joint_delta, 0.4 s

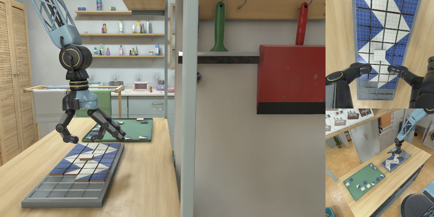R joints -1 45 0 110 0 22 -9, 691 13 91, 5 1 -100, 98 17 5, 38, tips 0 -32 158, 30 124 157, 0 30 160, -30 125 157. Torso joints 665. Camera 1041 -839 364, -10 98 -18, 99 10 0

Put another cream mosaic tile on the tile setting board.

R486511499495502498510500t500499501i500501499m500500500r500500500
